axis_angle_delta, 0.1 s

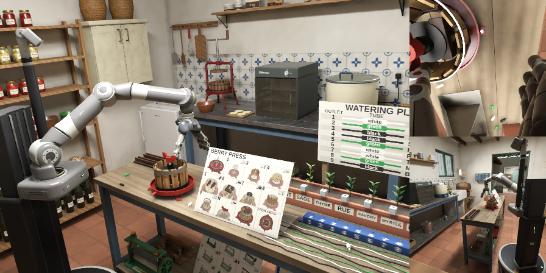R 648 345 195, 0 0 -100, 62 79 0, 152, tips 0 -92 176, 30 90 178, 0 90 178, -30 91 178. Base. Camera 1147 -1282 799, -24 92 -30, 97 23 -8

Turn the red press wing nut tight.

position: -2.1 -2.8 0.0; rotation: 0.02 -0.81 0.59 0.3; thumb: 0.0 -0.1 -0.1; index: 0.0 0.0 0.0; middle: 0.0 -0.1 0.0; ring: 0.0 0.0 0.0
base: 0.0 0.0 0.0
